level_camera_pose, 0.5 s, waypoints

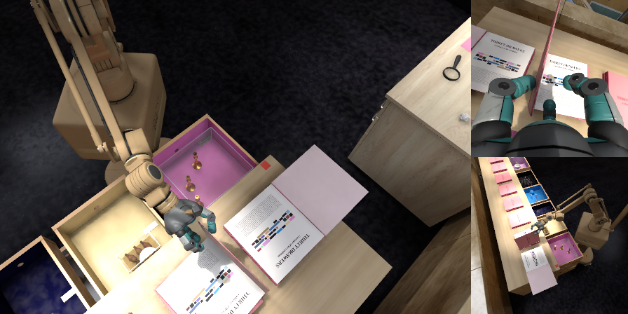R -74 928 228, 64 57 -52, -74 25 -63, 47, tips 0 -34 119, 29 17 120, -29 17 120. Camera 1151, 2 89 45, 100 -2 0
R482732307564557448426525437047t500500500i500500500m500500500

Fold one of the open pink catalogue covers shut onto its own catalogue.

R471738295557562446418547467046m501500500
